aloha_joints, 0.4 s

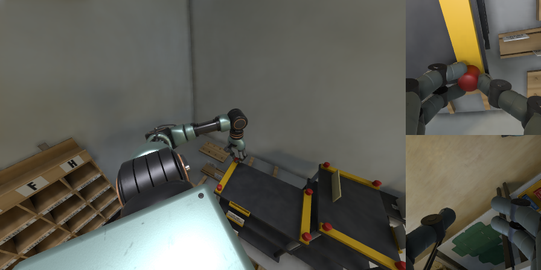R joints -40 12 130 0 -85 -70, 224 -304 949, 10 -14 -98, 21 97 -12, 36, tips 0 -27 145, 12 26 147, -12 26 147. L joints 4 61 109 66 -95 -56, 436 433 1143, 11 -8 -99, -29 95 -10, 8, tips 0 11 142, 12 -14 145, -12 -14 145. Torso joints 923. Base. Head 65 40. Camera 82 74 1695, 33 69 -64, 91 -42 0
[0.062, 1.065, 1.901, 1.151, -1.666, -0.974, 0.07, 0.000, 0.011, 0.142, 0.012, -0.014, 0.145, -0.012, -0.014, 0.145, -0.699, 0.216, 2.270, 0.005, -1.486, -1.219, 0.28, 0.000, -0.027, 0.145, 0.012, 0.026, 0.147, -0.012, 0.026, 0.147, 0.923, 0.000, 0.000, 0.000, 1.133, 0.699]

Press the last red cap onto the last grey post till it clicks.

[0.073, 1.093, 1.922, 1.183, -1.685, -0.946, 0.00, 0.000, -0.021, 0.121, 0.012, 0.015, 0.131, -0.012, 0.016, 0.130, -0.703, 0.224, 2.276, 0.011, -1.488, -1.213, 0.29, 0.000, -0.027, 0.145, 0.012, 0.026, 0.147, -0.012, 0.026, 0.147, 0.922, 0.000, 0.000, 0.000, 1.133, 0.699]
